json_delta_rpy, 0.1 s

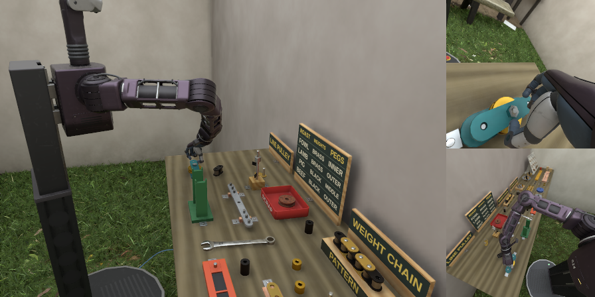R 422 -85 53, 1 1 -100, -25 97 0, 25, tips 13 13 91, 13 66 93, 5 36 62, -8 33 55, -18 32 49. Base. Camera -108 -1163 593, 49 79 -37, 85 -53 0

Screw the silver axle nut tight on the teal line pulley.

{"arm": {"position": {"x": -2.4, "y": -3.3, "z": 7.0}, "rotation": {"roll": 1.6, "pitch": -2.1, "yaw": 2.4}, "grip": 0.62, "thumb": {"thumb_x": 0.5, "thumb_y": -6.1, "thumb_z": 2.6}, "index": {"index_x": -0.2, "index_y": 4.5, "index_z": 1.1}}}
